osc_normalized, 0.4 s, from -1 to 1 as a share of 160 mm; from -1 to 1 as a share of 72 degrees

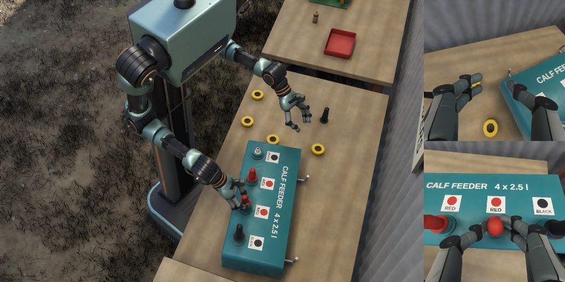R 429 -153 189, 50 32 -81, 54 -84 0, 17, tips 0 -18 145, 12 17 146, -12 16 146. L 399 240 232, 65 0 -76, 0 -100 0, 41, tips 0 30 146, 12 -29 147, -12 -28 147. Base. Camera 902 -812 1685, -40 43 -81, 75 66 -3

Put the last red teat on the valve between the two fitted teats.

[0.003, 0.000, -0.006, 0.000, 0.000, 0.000, 0.95, 0.000, 0.000, 0.000, 0.000, 0.000, 0.000, 0.000, 0.000, 0.000, 0.002, 0.000, -0.001, 0.000, 0.000, 0.000, 0.35, 0.000, 0.000, 0.000, 0.000, 0.000, 0.000, 0.000, 0.000, 0.000, 0.000, 0.000, 0.000]
